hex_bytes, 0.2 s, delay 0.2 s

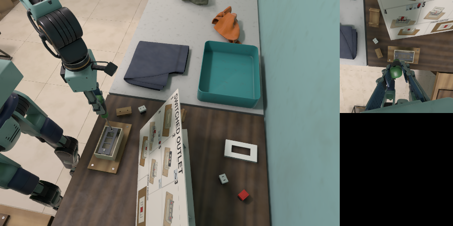R -228 569 415, 1 100 3, 15 2 -99, 31. Base. Camera 1601, -1 83 55, 100 1 0

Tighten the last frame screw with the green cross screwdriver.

8008008007FD801851D9F800800800
